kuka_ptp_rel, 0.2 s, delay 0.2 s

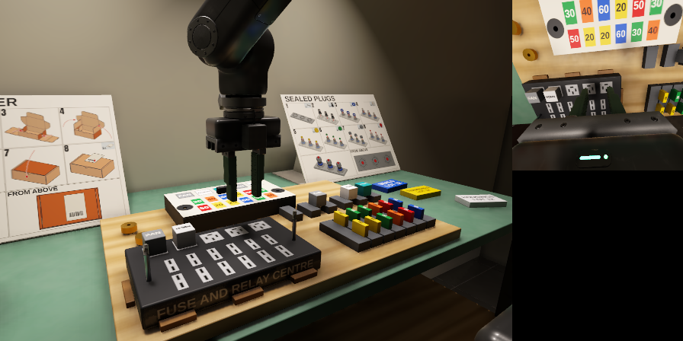R joints -31 39 93 0 48 33, 493 187 112, 0 0 -100, -3 -100 0, 35. Torso joints 466. Camera 71 415 270, 83 -50 -25, -51 -86 0

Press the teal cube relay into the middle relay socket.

PTP_REL {A1 5.51, A2 -0.58, A3 1.16, A4 0.01, A5 -0.60, A6 -5.52}
